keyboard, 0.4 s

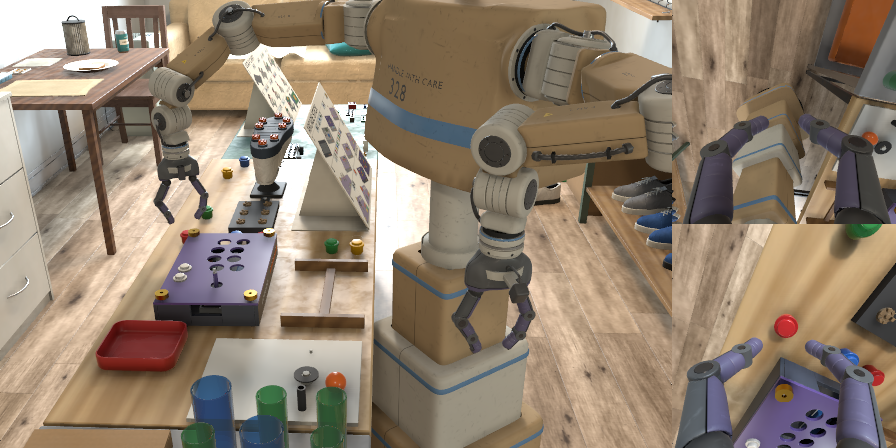R -367 674 1493, 1 100 0, 91 0 40, 46, tips 0 -31 146, 0 31 147. L 213 586 841, 0 100 0, -99 0 -17, 32, tips 0 24 146, 0 -24 147. Base. Camera 749, -1 43 90, 100 2 0

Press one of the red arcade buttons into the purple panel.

R> w1
